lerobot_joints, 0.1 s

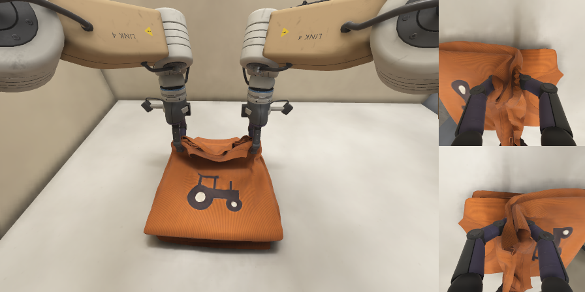R joints 124 -12 -138 57 -61 61 -20, 456 -97 892, -16 0 -99, -99 2 16, 2, tips 0 -8 143, 0 10 145. L joints 124 -11 -140 58 -60 62 -23, 462 112 893, -15 1 -99, 99 -2 -15, 3, tips 0 8 143, 0 -11 146. Torso joints 380. Base. Head 0 46. Camera 117 0 1250, 69 0 -72, 0 -100 0
{"right_j1.pos": 123.5, "right_j2.pos": -12.0, "right_j3.pos": -138.2, "right_j4.pos": 57.4, "right_j5.pos": -61.0, "right_j6.pos": 61.2, "right_j7.pos": -20.1, "right_grip.pos": 1, "right_thumb_x.pos": 0.0, "right_thumb_y.pos": -8.2, "right_thumb_z.pos": 143.5, "right_index_x.pos": 0.0, "right_index_y.pos": 10.3, "right_index_z.pos": 145.3, "left_j1.pos": 123.9, "left_j2.pos": -11.1, "left_j3.pos": -140.3, "left_j4.pos": 57.6, "left_j5.pos": -60.0, "left_j6.pos": 61.8, "left_j7.pos": -23.4, "left_grip.pos": 2, "left_thumb_x.pos": 0.0, "left_thumb_y.pos": 8.3, "left_thumb_z.pos": 143.2, "left_index_x.pos": 0.0, "left_index_y.pos": -11.1, "left_index_z.pos": 146.1, "t1.pos": 380.3, "forward.pos": 0.0, "left.pos": 0.0, "turn_left.pos": 0.0, "pan.pos": 0.0, "tilt.pos": 45.8}

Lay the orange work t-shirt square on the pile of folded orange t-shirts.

{"right_j1.pos": 122.3, "right_j2.pos": -13.0, "right_j3.pos": -140.1, "right_j4.pos": 55.1, "right_j5.pos": -60.1, "right_j6.pos": 62.7, "right_j7.pos": -20.6, "right_grip.pos": 0, "right_thumb_x.pos": 0.0, "right_thumb_y.pos": 20.0, "right_thumb_z.pos": 125.4, "right_index_x.pos": 0.0, "right_index_y.pos": -32.4, "right_index_z.pos": 112.8, "left_j1.pos": 122.4, "left_j2.pos": -12.5, "left_j3.pos": -142.7, "left_j4.pos": 54.8, "left_j5.pos": -59.0, "left_j6.pos": 63.8, "left_j7.pos": -23.9, "left_grip.pos": 0, "left_thumb_x.pos": 0.0, "left_thumb_y.pos": -20.1, "left_thumb_z.pos": 124.8, "left_index_x.pos": 0.0, "left_index_y.pos": 33.9, "left_index_z.pos": 111.5, "t1.pos": 380.4, "forward.pos": 0.1, "left.pos": 0.0, "turn_left.pos": 0.0, "pan.pos": 0.0, "tilt.pos": 45.8}
